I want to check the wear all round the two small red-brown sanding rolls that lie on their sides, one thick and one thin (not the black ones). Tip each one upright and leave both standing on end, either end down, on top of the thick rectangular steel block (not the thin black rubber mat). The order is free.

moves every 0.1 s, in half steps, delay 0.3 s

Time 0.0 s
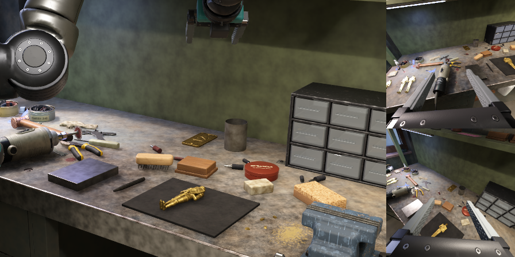C517 R511541532494551586600501507080e458482506 L374573551557536574579503438080e283559471

hold
R496510509
R492524526
R484540549497496499500
R478552566495492499500
R473560581492488498500
R469564590491486496500
R467566594488482495500
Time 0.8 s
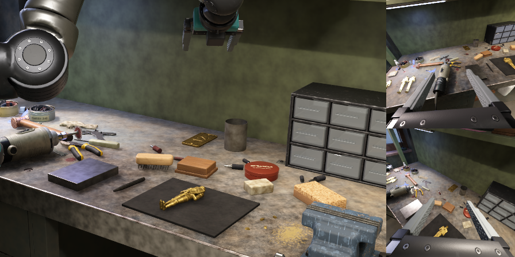C517 R508547540492552585600501509080e457484510 L374573551557536574579503438080e283559471

R467568594487482494493
R468570593487482494500
R469572590488482495487
R470576587489482497500
R470580583488482495487e499554538
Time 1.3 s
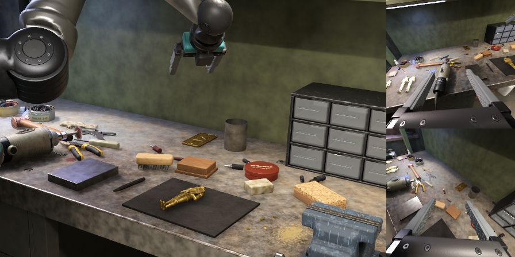C517 R500565564482561577597498524073e452493523 L374573551557536574579503438080e283559471

R470584580488482495500e502558536
R471586577490482494486
R473590573490484494500
R474592571488484495490
R474594566488482495500
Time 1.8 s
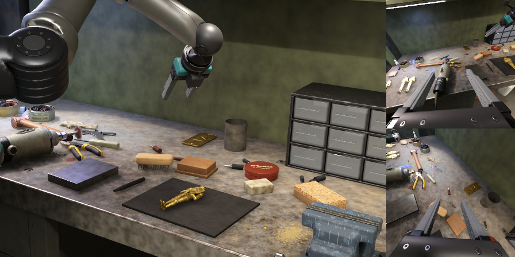C517 R492586586472570566591498541047e451508534 L374573551557536574579503438080e283559471

R477592560490484494497
R479582552491486496500
R480566542494490497500
R485548530
R489534520
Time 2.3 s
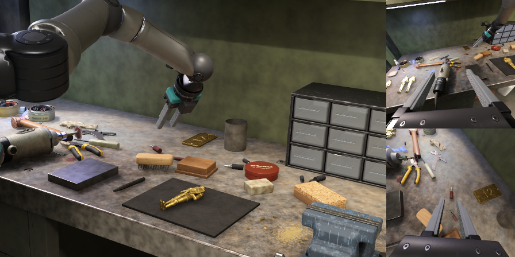C517 R485611604465577553584500555030e453530542 L374573551557536574579503438080e283559471

R494520513
R497510506500500500500e496520500 Le500502500
R499504503e494516501
hold
hold
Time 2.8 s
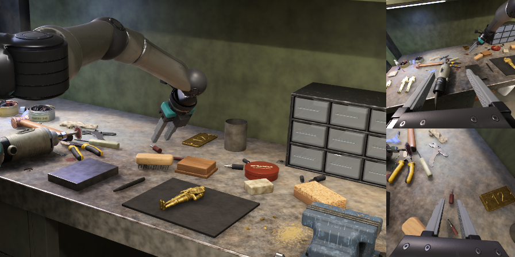C517 R481621611465579550582500557030e455543543 L374573551557536574579503438080e283559471

R499502503
R496518509500502500500
R494534517
R492538521500502500500
R491534519e500544493
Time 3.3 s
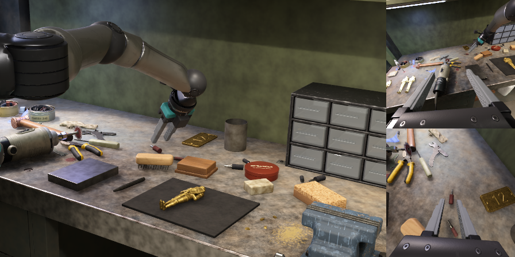C517 R481622611465579550582500557030e454545543 L374573551557536574579503438080e283559471

R491522512
R492512507
hold
hold
hold
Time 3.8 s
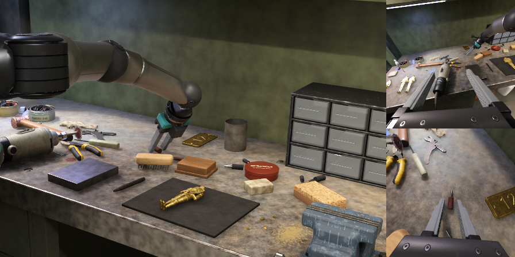C517 R479630616465579550582500557030e456554542 L374573551557536574579503438080e283559471

R500500500500500500470
hold
hold
hold
hold
hold
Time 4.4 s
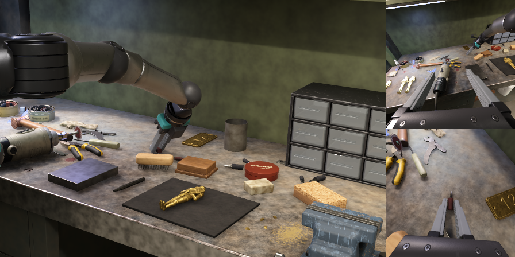C517 R479630616465579551583500556014e456555541 L374573551557536574579503438080e283559471

R499492498
R498476497
R490458492495506503500
R482444481486514508500
R472440468475528517500
R465446456460544526500
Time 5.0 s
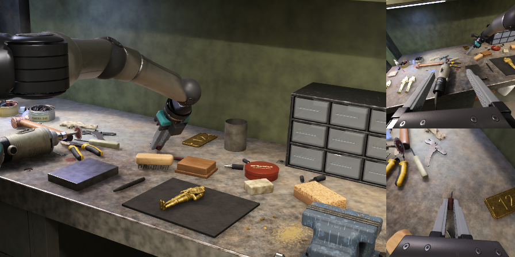C517 R478627615465579551583500556013e455553542 L374573551557536574579503438080e283559471

R458458448449554532500
R452466442446556534500
R446470435446558534500
R443474429444558535500
R442478428445558537500
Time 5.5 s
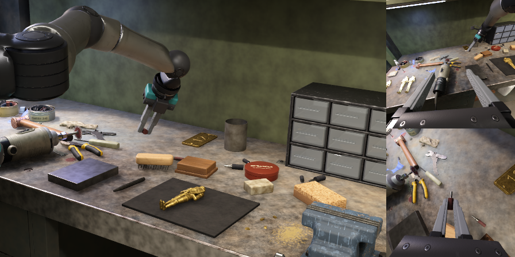C517 R469613605464586537593532518013e442537544 L374573551557536574579503438080e283559471

R439484427447558536500
R438488425446558534500
R437492423446558534500
R440496429446558534500
R444502431447558536500
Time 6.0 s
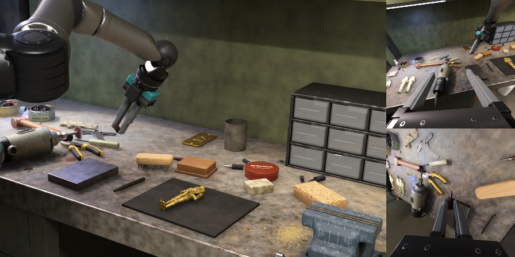C517 R454607586450585517569551450013e432528543 L374573551557536574579503438080e283559471

R447506436445558537500
R452510442445558537500
R460516452451552531500
R467522459460544526500
R476526470471530517500
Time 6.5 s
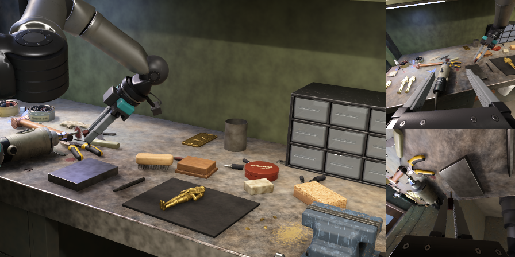C517 R438607567431571510514527405013e428525541 L374573551557536574579503438080e283559471

R485528483484516509500
R493524492
R498514497
R500506500
hold
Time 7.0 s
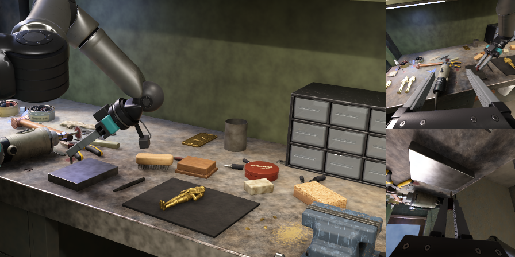C517 R431613559422561514482500402013e429528542 L374573551557536574579503438080e283559471

hold
hold
R500510500
R500520500
R500522500
R500518500
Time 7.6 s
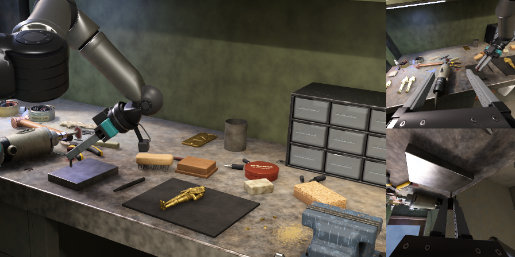C517 R431614559423562514482500402013e430530543 L374573551557536574579503438080e283559471

R499514498
R500510500
hold
hold
hold
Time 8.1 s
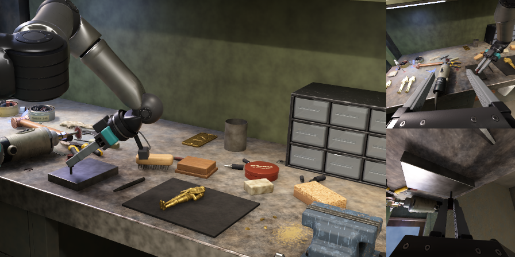C517 R431619559422561514482500402013e431533543 L374573551557536574579503438080e283559471

R500506500499500498520
hold
hold
hold
R500500500
hold
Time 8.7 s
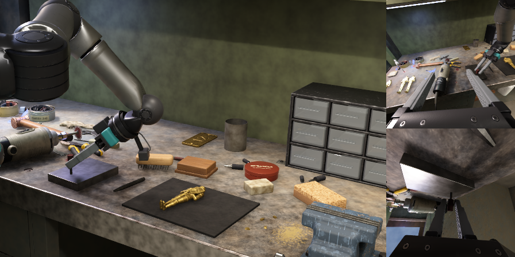C517 R431620559422562514482500402026e431534544 L374573551557536574579503438080e283559471

hold
hold
R512480500
R526458501
R544438511500500493500
R555430523499498482500
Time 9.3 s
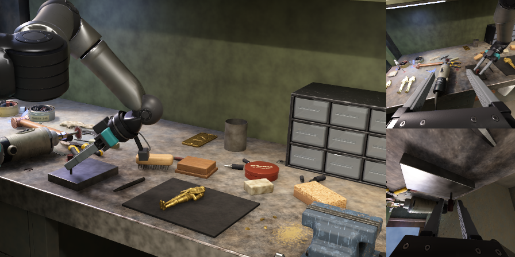C517 R431620559423562514482500402033e431534544 L374573551557536574579503438080e283559471

R558436536498496464500
R556452541496494449500
R559464549495494440500
R559476554496494438500
R562488559496494438500
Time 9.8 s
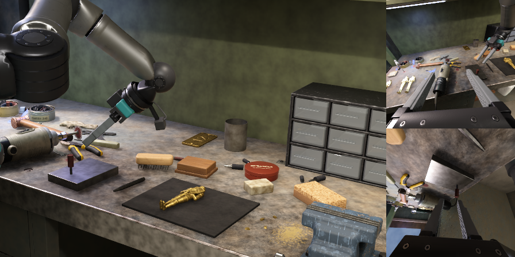C517 R443605563432572512484501401033e429523541 L374573551557536574579503438080e283559471

R561498561496494438500
R562510563496494438500
R562520563496492438497
R563532560497492439497
R561540557497494439500
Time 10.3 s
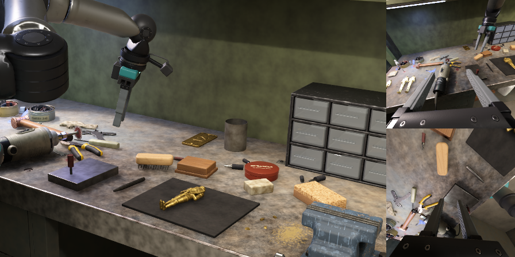C517 R459599578481598506491504400033e415525538 L374573551557536574579503438080e283559471

R561550553496494438500
R558556547495494440500
R553560536498494453500
R545558525500496468500
R533546513499498482500
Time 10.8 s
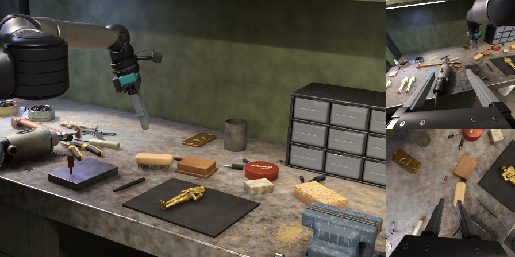C517 R475607594537593502500502400030e411544539 L374573551557536574579503438080e283559471

R522532506
R513518502502500499500
R504510500
hold
hold
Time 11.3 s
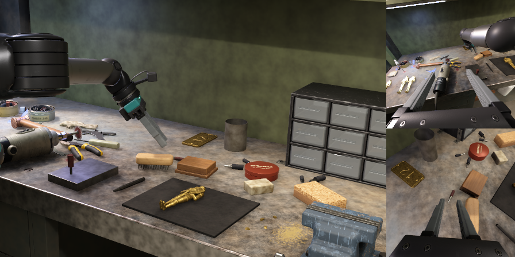C517 R486620600561579501503499400030e418560540 L374573551557536574579503438080e283559471

hold
R519514496
R536530495
R539538496500502500500
R530532499
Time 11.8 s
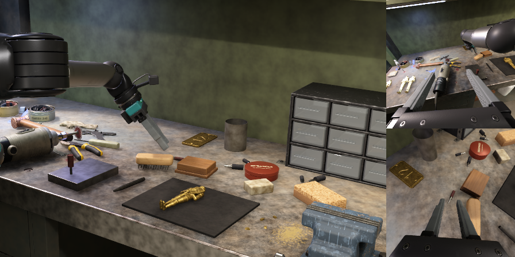C517 R487621600561579502503500400030e419561540 L374573551557536574579503438080e283559471

R518522499
R512512500
R503506501
hold
hold
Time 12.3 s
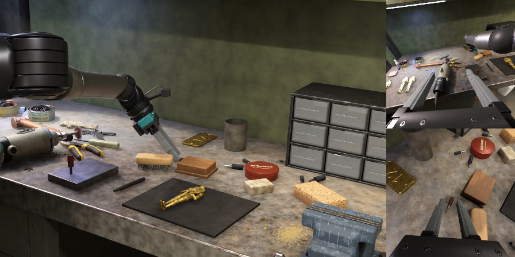C517 R495629599561579502502500400030e426565540 L374573551557536574579503438080e283559471

R500500500500500500470
hold
hold
hold
hold
hold
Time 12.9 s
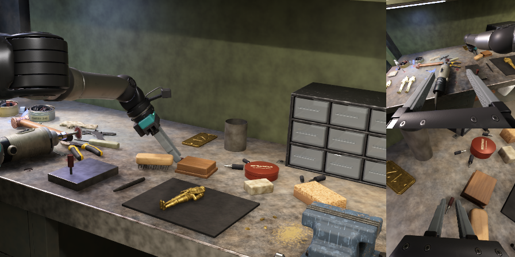C517 R495629599561579502502500400020e427566540 L374573551557536574579503438080e283559471

R500490500
R497474499
R488456495503504505500
R474442487509510516500
R463442480515518530500e458426504
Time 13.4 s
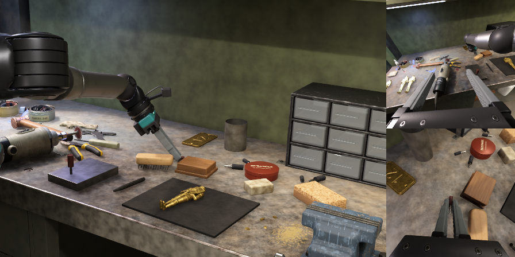C517 R495628599561579502502500400009e427565540 L374573551557536574579503438080e283559471

R453450474522526542500e468412505
R443460471528530551500e472412500
R436470466529532553500
R429478462529532553500
R427482462530534555500
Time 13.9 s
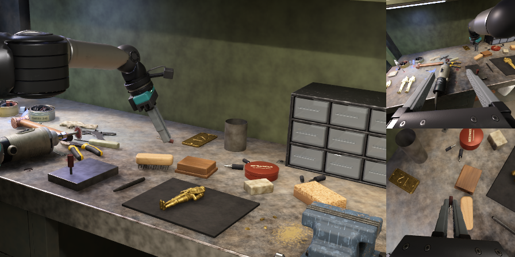C517 R486614595540592507485514402009e417550541 L374573551557536574579503438080e283559471

R424486461530532552500
R421492460530532552500
R424498461529532553500
R428502463530532555500
R432508468531532556500
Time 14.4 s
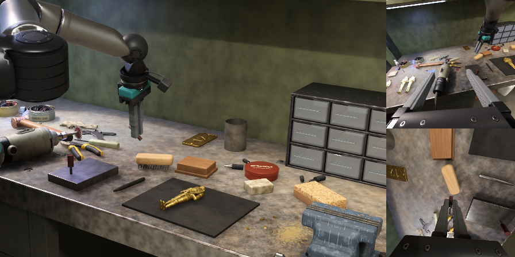C517 R466609585498596529448524418009e411531538 L374573551557536574579503438080e283559471

R437512472530532555500
R446518476527528549500
R458524480523524540500
R471528487516518528500
R484528493508508514500
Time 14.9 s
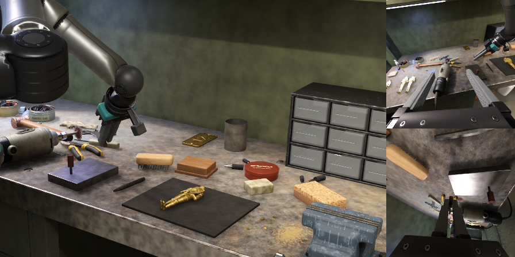C517 R447611576468574559418510443009e414523537 L374573551557536574579503438080e283559471

R491522496503502505500
R497514499
R500506500
hold
hold
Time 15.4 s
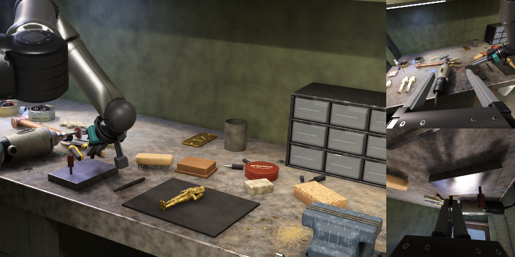C517 R442618573463561570412500453009e420530541 L374573551557536574579503438080e283559471

R505508497
R511514496
R511518498
R504520500
R500516500
R500510500
